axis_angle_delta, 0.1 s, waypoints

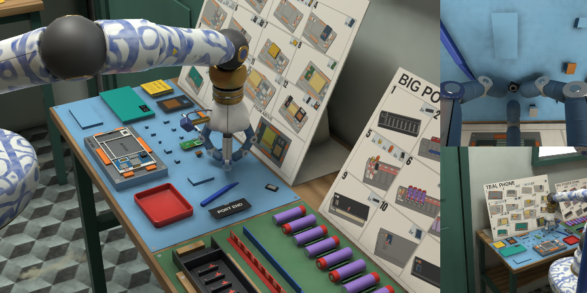R 569 -167 16, 0 0 -100, 51 86 0, 18, tips 0 -17 133, 15 9 133, -15 8 133. Base. Camera 40 -1073 717, 42 74 -53, 87 -49 0

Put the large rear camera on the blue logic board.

position: 0.2 0.0 -1.3; rotation: -0.11 -0.75 -0.65 0.2; gripper: 1.8; thumb: 0.0 0.0 0.0; index: 0.0 0.0 0.0; middle: 0.0 0.0 0.0
base: 0.0 0.1 0.0
